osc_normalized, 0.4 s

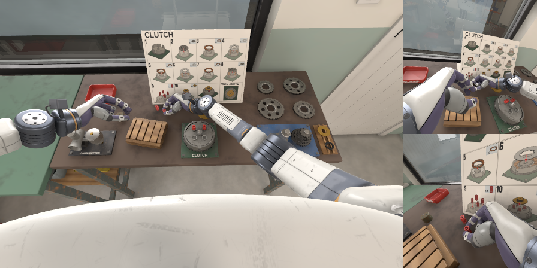R 598 147 20, -21 79 -58, 97 26 0, 2, tips 15 35 124, 16 59 126, 7 44 69, -10 40 60, -21 40 55. L 458 234 201, 7 -76 -64, -100 -8 0, 12, tips 15 -34 124, 23 -61 126, 6 -60 125, -10 -40 66, -22 -39 60. Base. Head -1 62. Camera 115 -2 692, 47 -1 -88, -2 -100 0

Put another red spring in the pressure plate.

[-0.007, -0.017, 0.149, 0.002, 0.001, -0.010, 1.00, 0.000, 0.000, 0.000, 0.000, 0.000, 0.000, 0.000, 0.001, -0.011, 0.000, 0.006, -0.005, 0.001, -0.001, -0.009, 0.000, 0.000, 0.000, 0.000, 0.000, 0.000, 0.75, 0.000, 0.000, 0.000, 0.000, 0.000, 0.000, 0.000, 0.000, 0.000, 0.000, 0.000, 0.000, 0.000, 0.000, 0.000, 0.000, 0.000, 0.000, 0.000, 0.000]
